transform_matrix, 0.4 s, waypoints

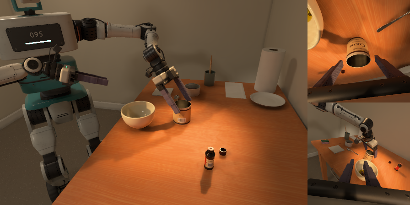R 374 199 207, 18 91 -38, 98 -14 12, 34. L 541 485 83, 50 29 -82, -50 87 0, 112. Camera 1158 26 508, -78 40 -47, 48 88 -5
right matrix: -0.060 0.983 0.176 0.374 0.395 -0.138 0.908 0.199 0.917 0.124 -0.380 0.207; gripper: 0.034
left matrix: -0.708 -0.496 0.502 0.541 -0.405 0.868 0.286 0.485 -0.578 0.000 -0.816 0.083; gripper: 0.112

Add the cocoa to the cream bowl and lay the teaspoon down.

left matrix: -0.709 -0.496 0.502 0.541 -0.405 0.868 0.286 0.485 -0.578 0.000 -0.816 0.050
